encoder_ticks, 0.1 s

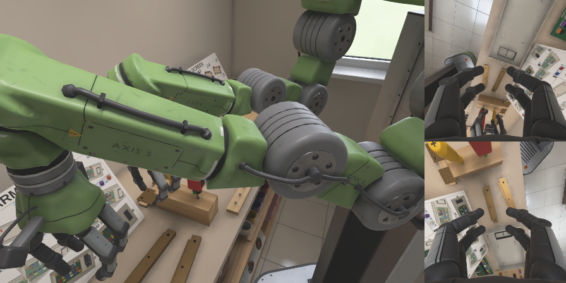R joints -23 14 84 17 64 -154 -43, 540 -9 253, 0 -1 -100, -65 76 0, 38, tips 18 -27 146, 18 27 146, -18 27 146, -18 -27 146. L joints 1 40 70 8 107 162 -91, 626 204 334, 0 0 -100, 95 -30 0, 39, tips 18 27 147, 18 -27 147, -18 -27 147, -18 27 147. Torso joints 787. Base. Camera 484 453 676, -13 -82 -56, -98 18 -3
1791,2207,3008,2236,2782,300,1559,38,18,-27,146,18,27,146,-18,27,146,-18,-27,146,2054,2508,2840,2137,3268,3893,1016,39,18,27,147,18,-27,147,-18,-27,147,-18,27,147,787,0,0,2048

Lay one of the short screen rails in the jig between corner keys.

1765,2213,3001,2239,2793,294,1520,38,18,-27,146,18,27,146,-18,27,146,-18,-27,146,2054,2509,2839,2137,3268,3893,1016,39,18,27,147,18,-28,147,-18,-28,147,-18,28,147,787,0,0,2048
